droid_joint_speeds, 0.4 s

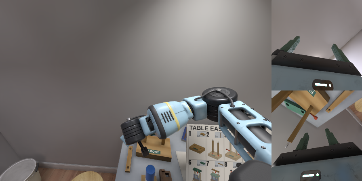R joints 101 37 -106 117 43 -89 65, 502 -200 197, 59 -28 -75, -19 86 -47, 57. L joints 113 25 -31 58 43 -59 26, 700 309 775, 99 -16 -2, 14 93 -33, 110. Torso joints 501. Base. Camera 119 -37 655, 81 -36 -46, -41 -91 0

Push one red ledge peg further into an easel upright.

[-0.35, -0.01, 0.16, -0.17, -0.24, -0.17, 1.12, 0.29, -0.01, 0.00, 0.00, 0.00, 0.00, 0.00, 0.00, 0.00, 0.001, 0.000, 0.000, 0.000]
